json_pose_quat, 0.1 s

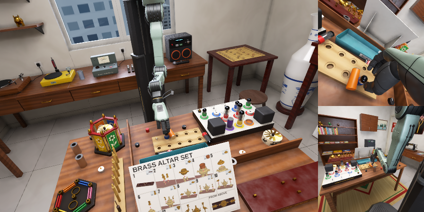R 500 -290 107, 0 0 -100, 89 -46 0, 38, tips 19 28 149, 31 85 150, 8 85 150, -13 48 80. Base. Camera 1174 -711 818, -71 42 -56, 56 82 -10
{"arm": {"position": [0.500, -0.290, 0.107], "rotation": [0.001, 0.856, 0.518, 0.002], "gripper": 0.038, "thumb": [0.019, 0.028, 0.149], "index": [0.031, 0.085, 0.150], "middle": [0.008, 0.085, 0.150], "ring": [-0.013, 0.048, 0.080]}, "base": [0.000, 0.000, 0.000]}

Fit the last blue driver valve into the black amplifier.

{"arm": {"position": [0.500, -0.288, 0.105], "gripper": 0.037, "thumb": [0.019, 0.029, 0.149], "index": [0.031, 0.084, 0.150], "middle": [0.008, 0.083, 0.150]}}
